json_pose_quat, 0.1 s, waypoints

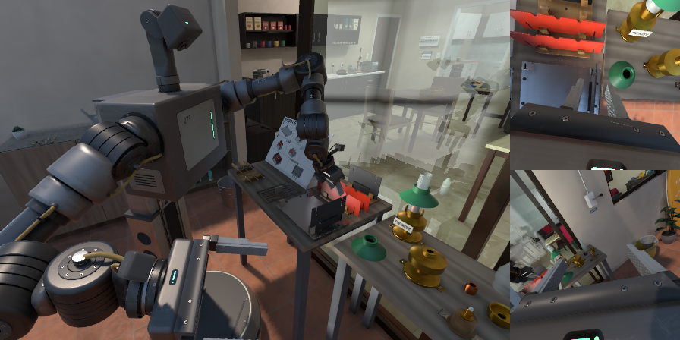R 443 -432 358, 93 32 -17, 28 -94 -21, 110. L 559 169 169, 38 28 -88, 60 -80 0, 40. Base. Camera 505 -620 634, -28 85 -45, 96 29 -4
{"right": {"position": [0.443, -0.432, 0.358], "rotation": [0.173, -0.764, -0.045, -0.620], "gripper": 0.110}, "left": {"position": [0.559, 0.169, 0.169], "rotation": [0.075, -0.920, -0.309, -0.230], "gripper": 0.040}, "base": [0.000, 0.000, 0.000]}

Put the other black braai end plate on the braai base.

{"right": {"position": [0.444, -0.432, 0.359]}, "left": {"position": [0.581, 0.209, 0.170], "rotation": [0.047, -0.951, -0.191, -0.237]}}
